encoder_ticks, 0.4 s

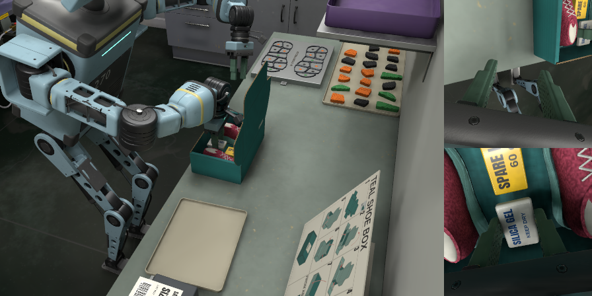R joints 103 11 -94 86 80 -83 76, 485 -1 844, -1 0 -100, -1 -100 0, 39. L joints 107 64 -83 112 100 -70 29, 476 242 961, 8 -41 -91, -31 -88 37, 50. Torso joints 427. Base. Camera 904 -1005 1751, -28 70 -65, 94 35 -3
3221,2177,979,3024,2960,1100,2913,39,3264,2771,1107,3322,3187,1248,2382,50,427,0,0,2048

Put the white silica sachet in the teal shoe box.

3200,2174,956,3010,2938,1134,2910,53,3263,2770,1107,3322,3187,1248,2381,50,428,0,0,2048
